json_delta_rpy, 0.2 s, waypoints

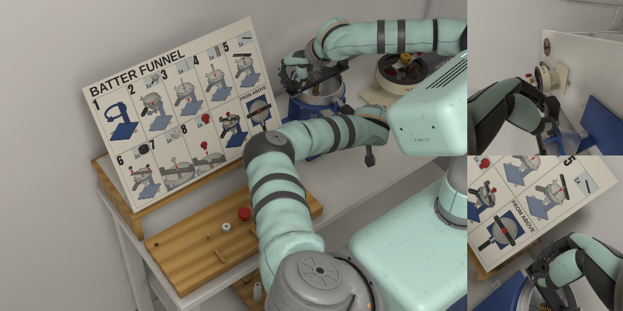R 597 -193 221, -1 1 -100, 97 25 -1, 20, tips 12 23 104, 20 54 106, 6 57 105. L 443 -270 186, 71 0 -71, 0 100 0, 18, tips 12 -23 104, 17 -54 105, 3 -55 104. Base. Camera -239 542 1230, 55 -37 -75, -57 -82 -1

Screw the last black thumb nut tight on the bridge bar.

{"right": {"position": {"x": -0.5, "y": 0.1, "z": 0.2}, "rotation": {"roll": -0.4, "pitch": -0.5, "yaw": -27.5}, "grip": 0.06, "thumb": {"thumb_x": 2.2, "thumb_y": 9.8, "thumb_z": -2.2}, "index": {"index_x": -1.1, "index_y": -6.4, "index_z": -1.6}, "middle": {"middle_x": -0.4, "middle_y": -6.0, "middle_z": -1.5}}, "left": {"position": {"x": 1.1, "y": 0.5, "z": 0.5}, "rotation": {"roll": 0.0, "pitch": -0.1, "yaw": 0.1}, "grip": 0.05, "thumb": {"thumb_x": 2.1, "thumb_y": -24.1, "thumb_z": -9.1}, "index": {"index_x": 0.0, "index_y": 16.9, "index_z": -6.7}, "middle": {"middle_x": 0.5, "middle_y": 8.9, "middle_z": -3.8}}}
